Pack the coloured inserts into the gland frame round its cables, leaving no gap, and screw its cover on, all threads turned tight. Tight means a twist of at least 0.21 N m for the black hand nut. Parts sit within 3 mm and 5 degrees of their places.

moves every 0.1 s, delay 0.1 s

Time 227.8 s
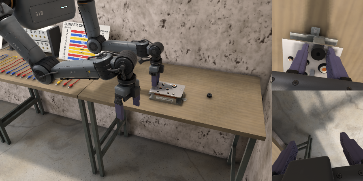C533 R487644429500600500442500419094e404610457 L522679539500600500528500596039e436625568

L500500500500446500500
L500500500500446500500
L500500500500446500500
L501500500500446500500
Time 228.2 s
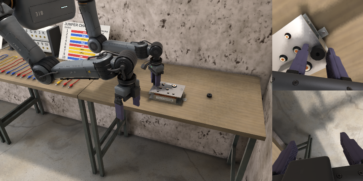C533 R487644429500600500442500419094e404610457 L522679539500600500447500585039e438625570

L500500500500446500500
L500499500500446500500
L500500500500446500500
L500500500500446500500
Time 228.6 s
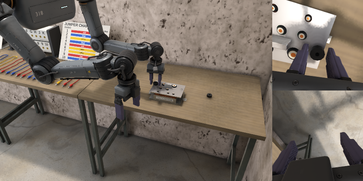C533 R487644429500600500442500419094e404610457 L522679539500600500402500518039e441625571

L500500500500446500500
L500500500500446500500
L500500500500446500500
L500500500500461501500
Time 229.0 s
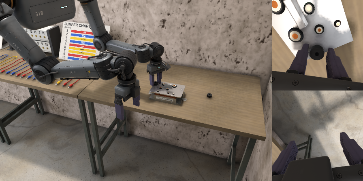C533 R487644429500600500442500419094e404610457 L522679539500600500421500439039e446624571

L500500500500483501500
hold
hold
L501500500500501500461
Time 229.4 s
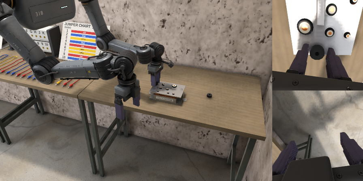C533 R487644429500600500442500419094e404610457 L522679539500600500448500415039e449623571

hold
hold
hold
hold
